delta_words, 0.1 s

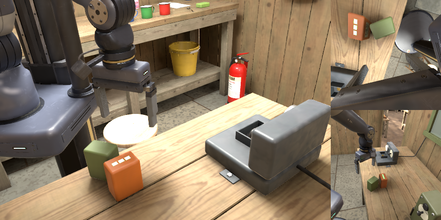R -101 303 509, 0 100 0, -91 0 41, 110. Camera 405, -3 50 87, 100 6 0

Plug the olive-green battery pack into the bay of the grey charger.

R right 0
